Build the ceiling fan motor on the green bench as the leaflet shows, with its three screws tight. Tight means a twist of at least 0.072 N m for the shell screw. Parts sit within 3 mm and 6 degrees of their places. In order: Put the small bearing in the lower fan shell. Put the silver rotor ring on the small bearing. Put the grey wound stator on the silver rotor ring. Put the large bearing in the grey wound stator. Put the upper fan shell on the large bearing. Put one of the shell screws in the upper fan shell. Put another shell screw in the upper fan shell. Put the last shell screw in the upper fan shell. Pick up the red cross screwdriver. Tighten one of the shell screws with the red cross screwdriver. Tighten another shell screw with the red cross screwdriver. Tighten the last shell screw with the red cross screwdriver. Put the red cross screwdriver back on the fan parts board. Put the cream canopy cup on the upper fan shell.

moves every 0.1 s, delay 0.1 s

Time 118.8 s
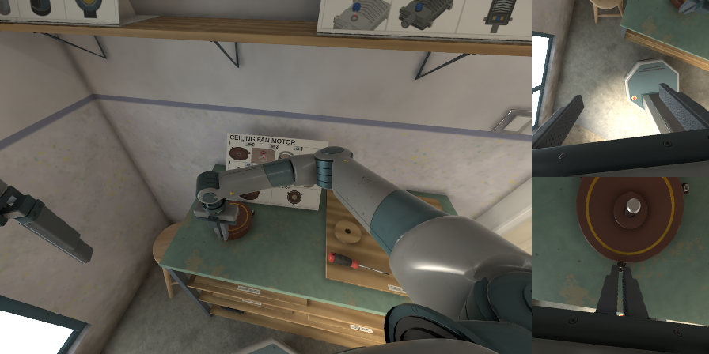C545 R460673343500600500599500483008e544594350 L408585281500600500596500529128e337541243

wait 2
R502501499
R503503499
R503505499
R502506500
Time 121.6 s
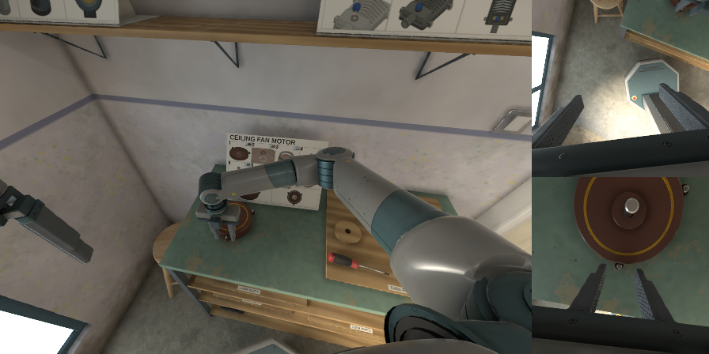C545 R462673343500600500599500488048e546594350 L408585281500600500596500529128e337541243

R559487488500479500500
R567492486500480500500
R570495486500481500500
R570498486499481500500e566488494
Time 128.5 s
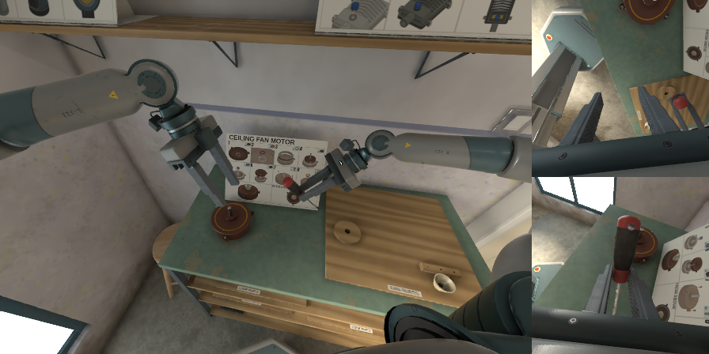C545 R524627356425566492490501600026e641562311 L478598331538591487531501595060e377547302

L555508543500477489500e530513519
L555508543501477489500
L551509540501479490500
R499498498 L545511534502482491500
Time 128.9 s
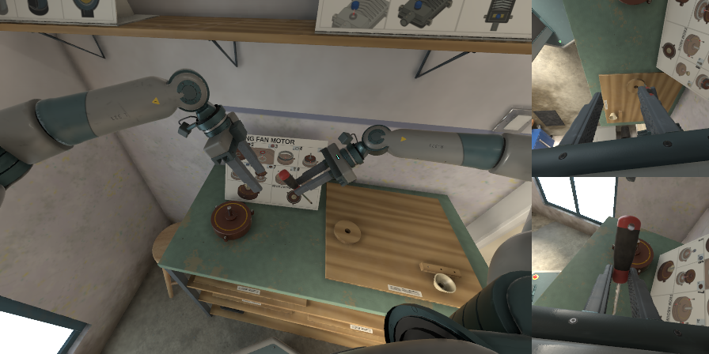C545 R521624358422562491488500599026e639563313 L496600346550587496506501600060e387551309

L537516525502487494500
L529521516502492496500
L525524509
L522527505
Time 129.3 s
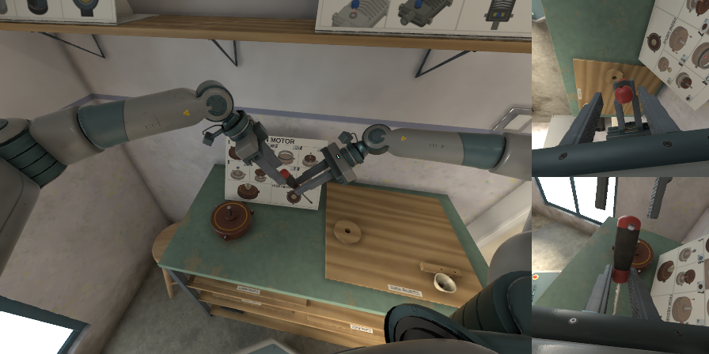C545 R521623358422562491488500599026e639562313 L510605355556583506489501599060e396555314

L520527503
L518525501
L513519500
hold
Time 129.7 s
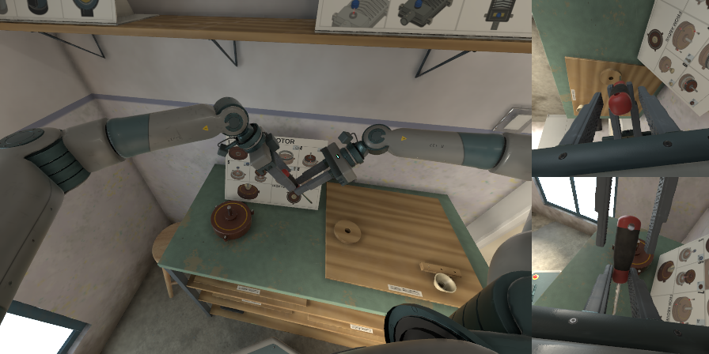C545 R521623358422562491488500599026e639562313 L517614357557582507488500599060e402561316

L502504499
hold
hold
hold
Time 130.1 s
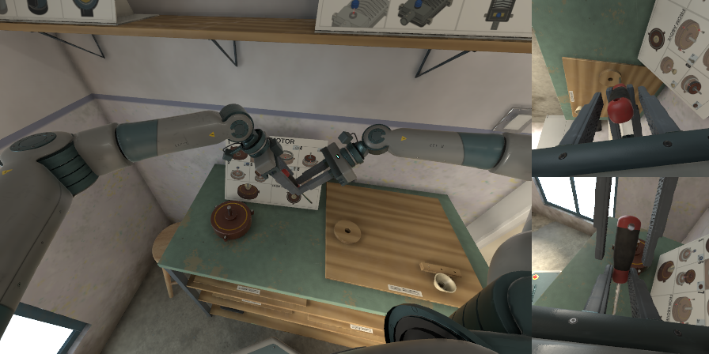C545 R521623358422562491488500599026e639562313 L519617357557582507488500599060e404562316

hold
L499499498500500500460
L499499498500500500460
L499499498500500500460
L499499498500500500490
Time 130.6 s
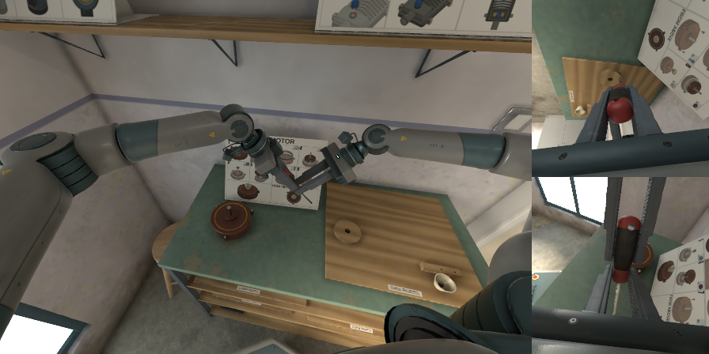C545 R521623358422562491488500599026e639562313 L519617357557582507488500599033e404562316

L499499498500500500490
L499499498500500500490
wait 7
L499498498
hold
hold
R500499499500500500534
hold
hold
R499499498
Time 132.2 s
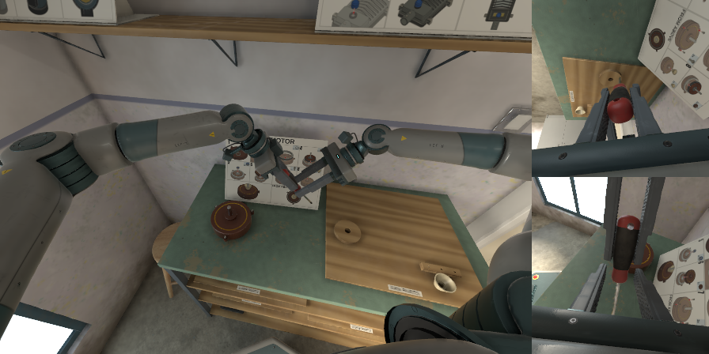C545 R521623358422562491488500599060e639562313 L519617357557582507488500599033e404562316

R502496498
R509491499
R518484501
R526478502
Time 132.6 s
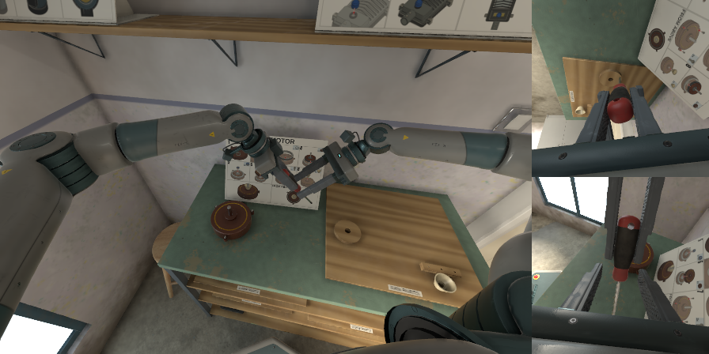C545 R523622358422562491488500599060e640562312 L519617357557582507488500599033e404562316

R527477502
R524479502
R516485501 L496500498500498500500
L490501498500495502500
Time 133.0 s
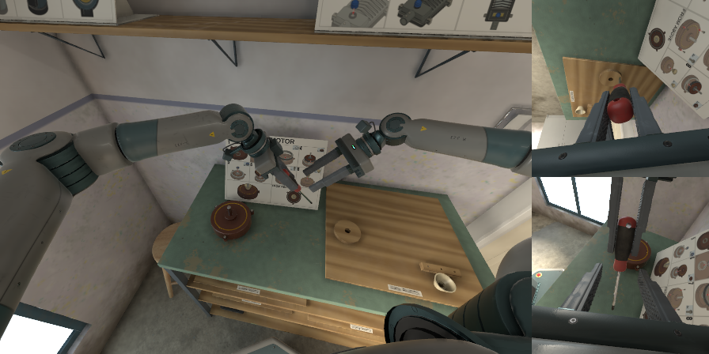C545 R531615359422562491488500599060e644560307 L519617357557582507488500599033e403562317

L482503497499490504500
L475504495499485506500
L470506494498481507500
L467507493498479508500
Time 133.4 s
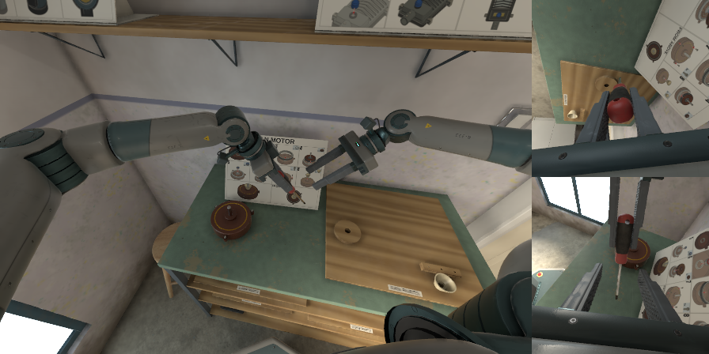C545 R533614359422562491488500599060e645560305 L514619357552585513476500597033e401560315

L466507493497478508500
L465508492496478508500
L464507492495478508500e491485496
L464508492495478508500e494486497
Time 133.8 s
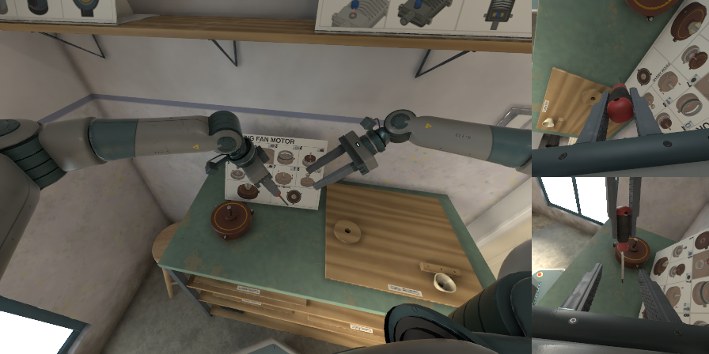C545 R533614359422562491488500599060e645560305 L503621355540589521453500588033e396555314

L465507492495478508500e494486497
L465508491494478508500
L462508490493478507500
L458509489493478506500
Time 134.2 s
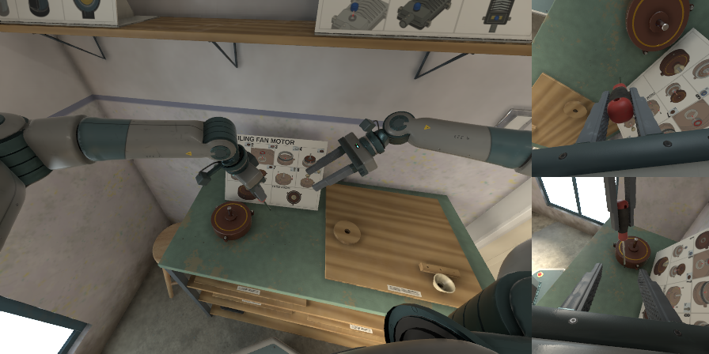C545 R533615359422562490488500599060e644560306 L491625353526594524432500574033e393551312

L454511488493478506500
L454512487493478506500
L457512487492478505500
L461512488492478505500e489500494
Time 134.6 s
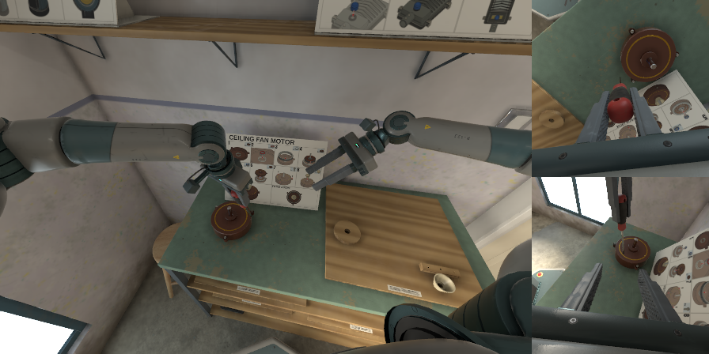C545 R533615359422562491488500599060e645560305 L477629349514597521416500554033e388550310

L466512489492478504500e491501495
L470511490492478504500e495501497
L475511491491478503500e496505498
L479511491491478503500e500505500
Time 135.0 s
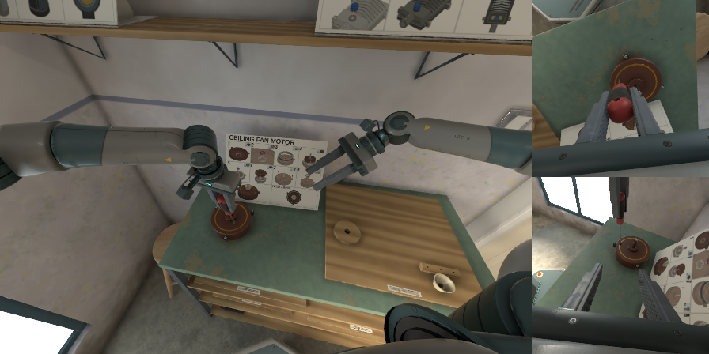C545 R533615359422562491488500599060e645560306 L466633346505599514405500531033e384550308

L483511492491479502500
R499499498 L488511493492480502500
L492509495493482501500
L496507496494486500500
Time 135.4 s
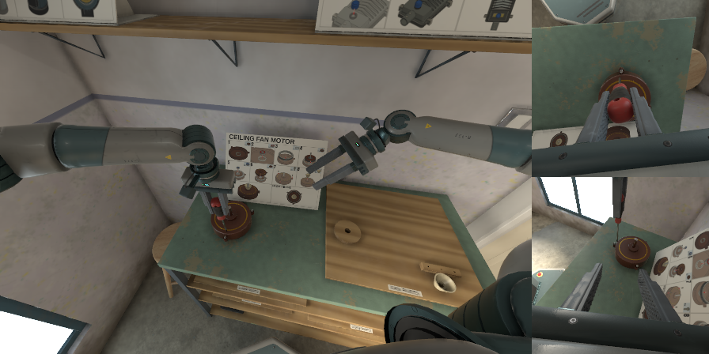C545 R533614359422562491488500599060e645560305 L461636344500600504400500508033e384552308

L497505497496479500500
L499502498498462500500
L499501498500445500500
L499499498500435500500e501502501
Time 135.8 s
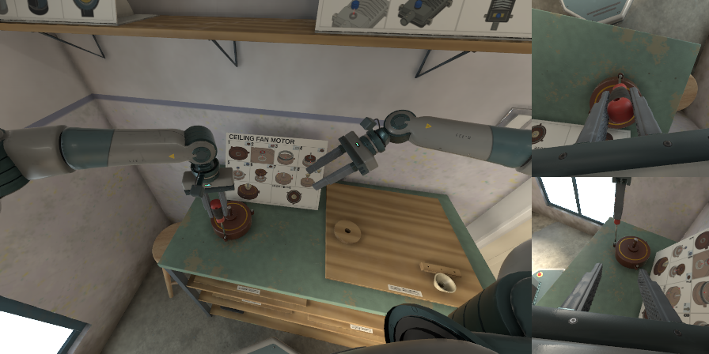C545 R533614359422562491488500599060e645560305 L460638344500600500403500478033e385554308

L499499498500432500500
L499499499500431500500
Re498500504 L499500499500442500500e501501501
L500499499501463500500
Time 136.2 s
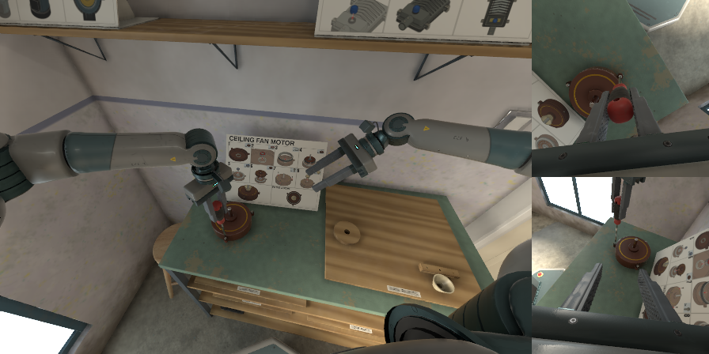C545 R533616359422562490488500599060e645560306 L460640344500600499445500416033e385556308

hold
hold
hold
L499499498
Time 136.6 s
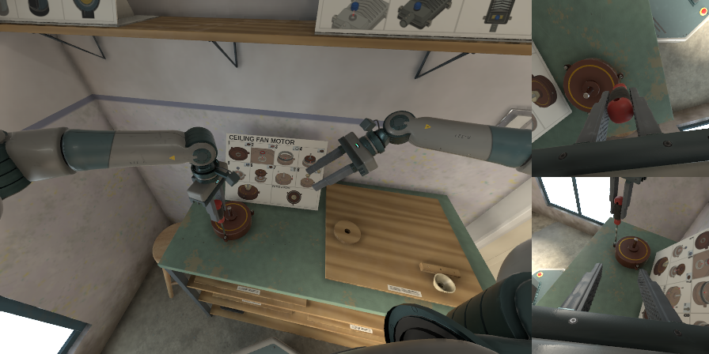C545 R533615359422562491488500599060e645559306 L460639344500600500465500406033e385554308

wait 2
L499502498
L499505497
L499508497
L499509497500504500500
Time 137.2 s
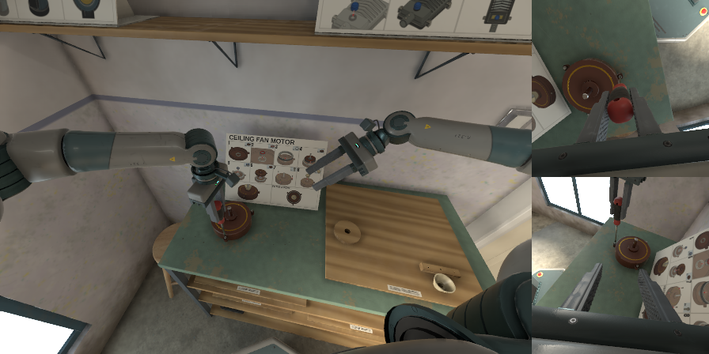C545 R533615359422562491488500599060e645559306 L460640343500600500465500406033e385555308

L499507498500523500500
L499504498500544500500
L498503498500561500500
L498503499499569500500
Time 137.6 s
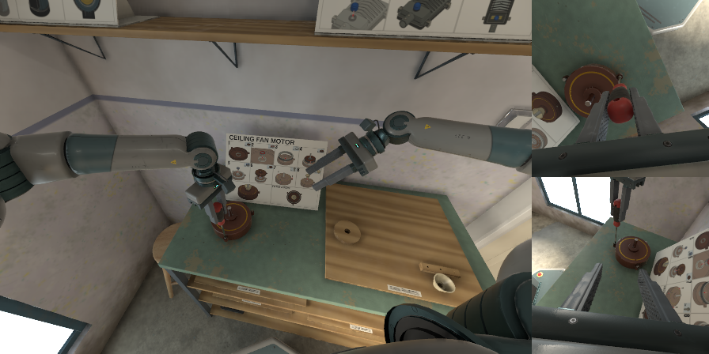C545 R533615359422562491488500599060e645559306 L460642344499600500440500420033e385556308

L498503499499572500500e500500501
L498503499499572500500
L499502499500572500500
L499502499500572500500
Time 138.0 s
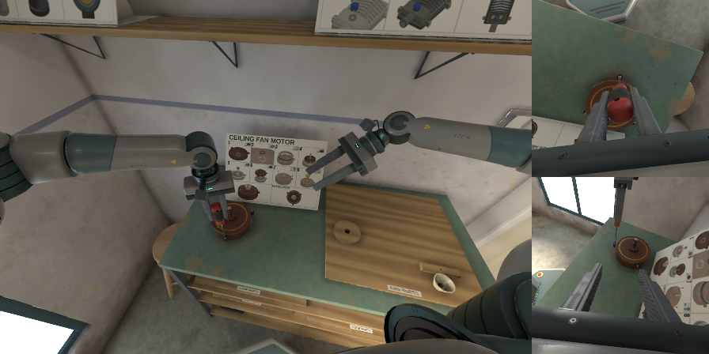C545 R533615359422562491488500599060e644559306 L460642344500600500401500487033e385556308

L499502499500572500500e502499501
L499502499500572500500
L499502499499573500500
L499502499500573500500
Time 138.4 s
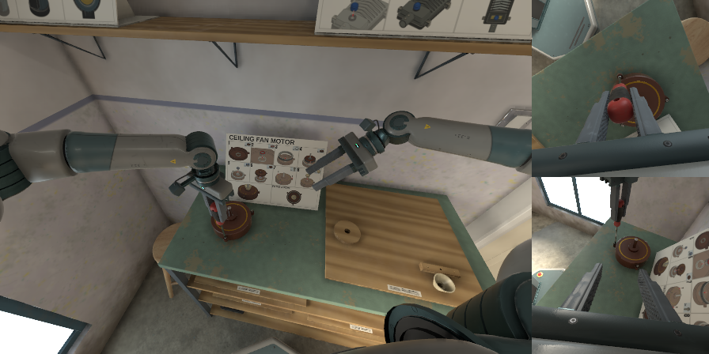C545 R533615359422562491488500599060e644559306 L459642344500600500422499563033e385555308

L499502499500573500500
L499502499500572500500e502498501
L500502499500572500500
L500502499500572500500
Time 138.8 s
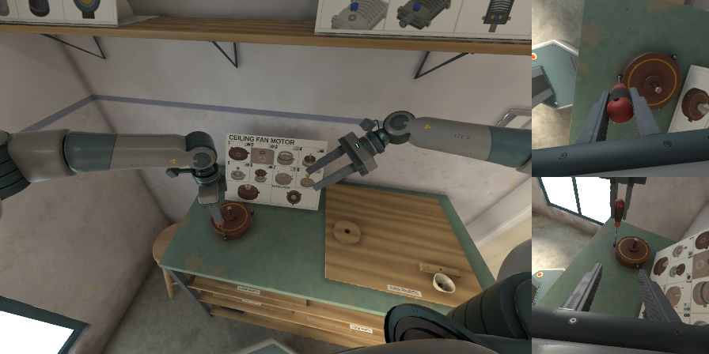C545 R533615359422562491488500599060e644559306 L460642344500600500493500600033e385555308

L500503498500572501500
L500503498500572500500
L500503498500572500500
L500503498500573500500
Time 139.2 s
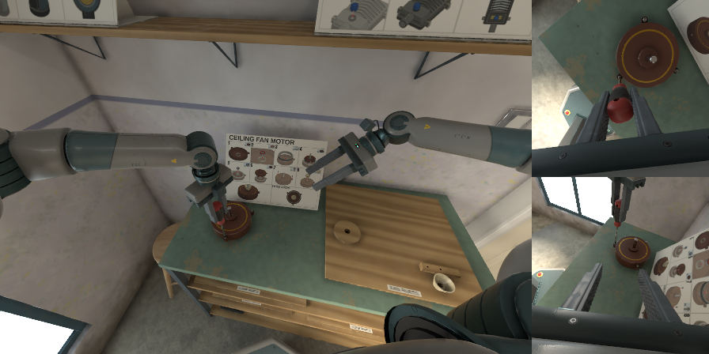C545 R533615359422562491488500599060e644559306 L460642344500600500567500574033e385554309

L500503498500573500500e504498502
L500503498500573500500
L500503497500572500500
L500502497500568500500
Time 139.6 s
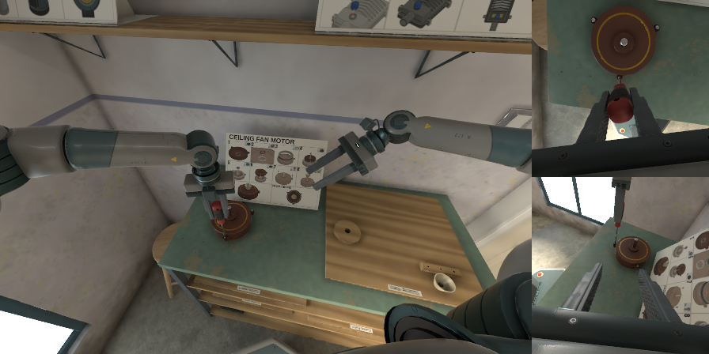C545 R533615359422562491488500599060e644559306 L460641344500600500600500501033e386552309

L500499497500550500500
L499495498500524500500
L499495498500488500500
L499495499500459500500
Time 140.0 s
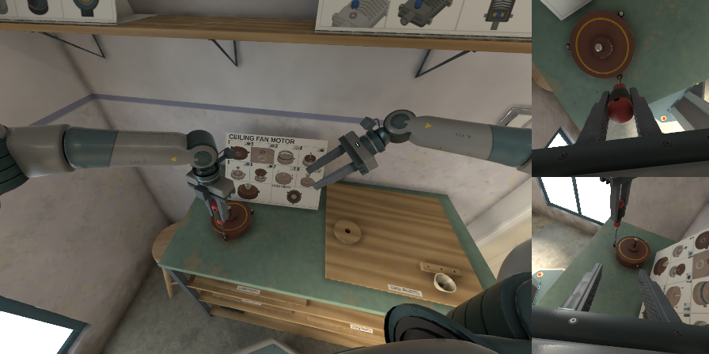C545 R533614359422562490488500599060e645559305 L460641344500600500588500453033e386552309

L499497499500440500500e502497501
L499498499501432500500
L499499499501429500500
L499499499500428500500
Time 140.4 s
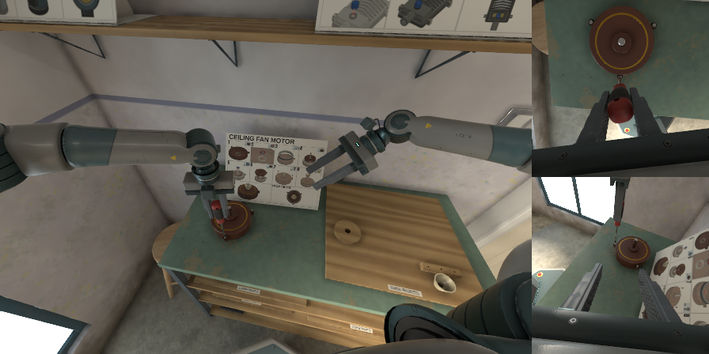C545 R533614359422562491488500599060e645559305 L460640344500600500599500516033e386551309

L498499499500428499500
L498499499500428499500
L498499499501428500500
L498499498500429500500e502499501
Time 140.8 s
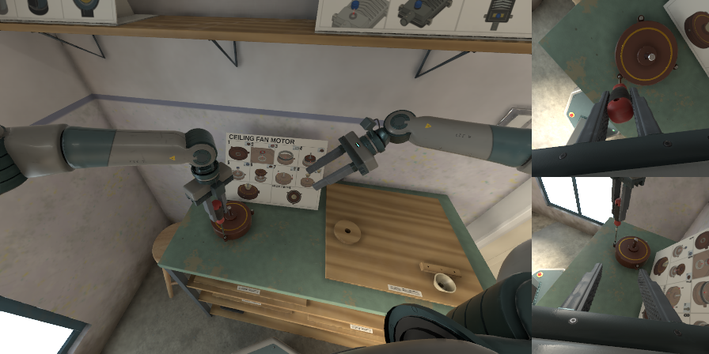C545 R533615359422562491488500599060e645559305 L460640344500600500556500583033e385552308

L499499498500429500500
L499499498500428500500
L499499498501428500500
L499499498501428500500
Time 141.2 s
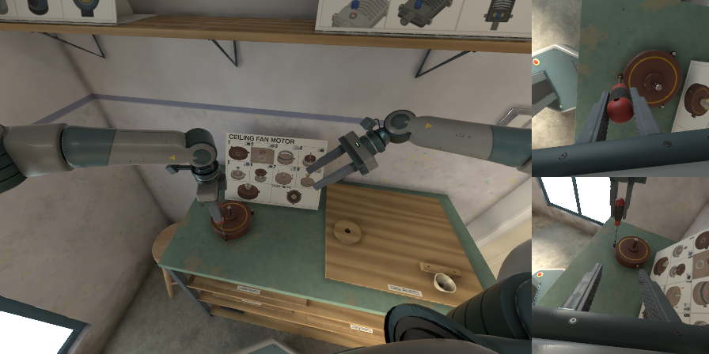C545 R533614359422562491488500599060e645559305 L460640344500600500479500598033e385551308

L499499497501428500500
L499499497500428500500e501501501
Re498499503 L499499497500428500500
L499498498500428500500
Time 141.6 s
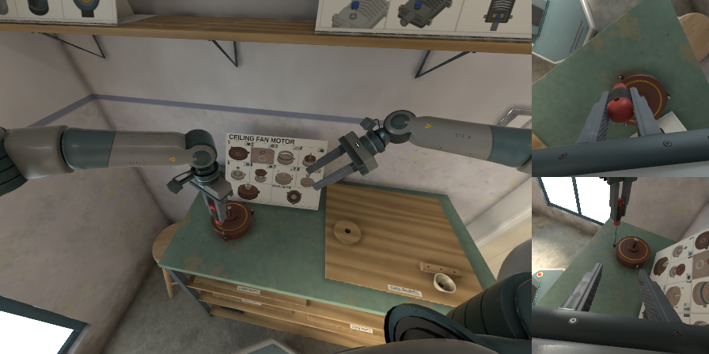C545 R533615359422562491488500599060e645560305 L459641344500600500414500551033e385553308

L500500498500429500500e502501501
L500498498501429500500
L500499498501428500500
L500499498501428500500
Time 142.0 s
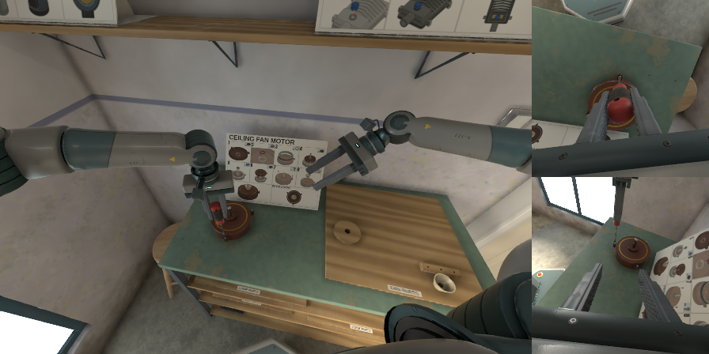C545 R533615359422562491488500599060e645559305 L460641343500600500404500473033e385553308

L500499498500428500500
L500499498500432500500e502500501
L500503498500451500500
L500506499500473500500
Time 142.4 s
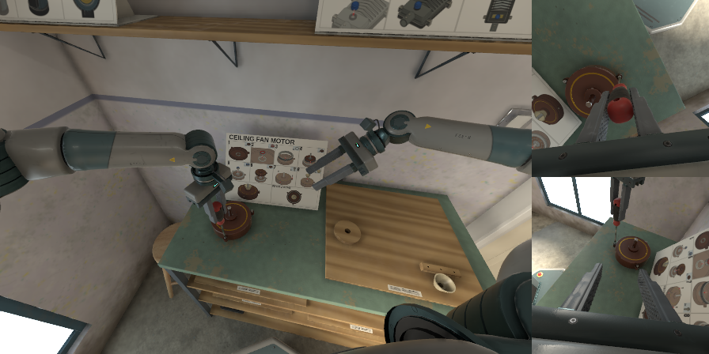C545 R533615359422562491488500599060e645559306 L460640343500600500452500413033e385553308

L500505499
hold
hold
hold
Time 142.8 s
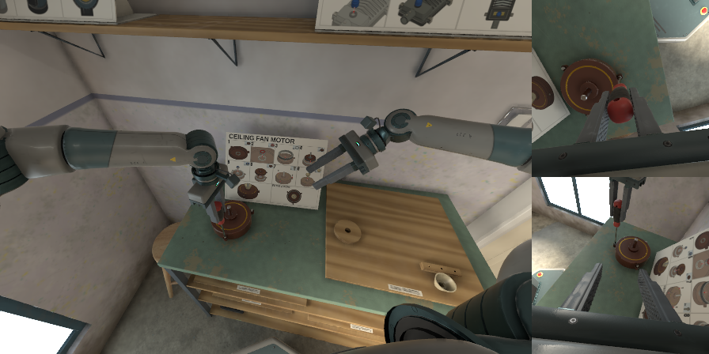C545 R533614359422562491488500599060e645559306 L460641344500600500465500406033e385552309

L499503498500523500500
L499503498500545500500
L498503498500564500500
L498503498499570500500
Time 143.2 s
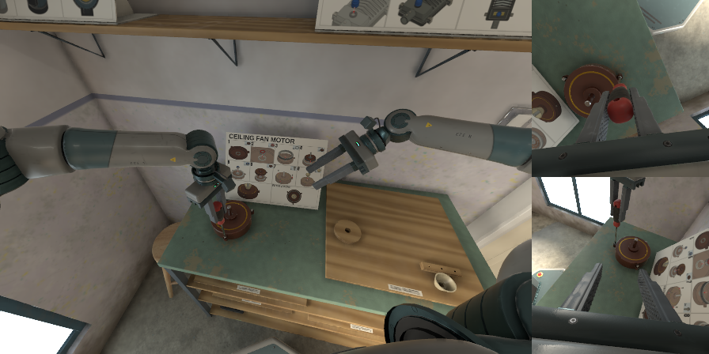C545 R533614359422562491488500599060e645559306 L460641344499600500441500419033e385552309

L498503499499572500500e500500500
L498503499499573500500
L498503499499573500500
L498503499500573500500
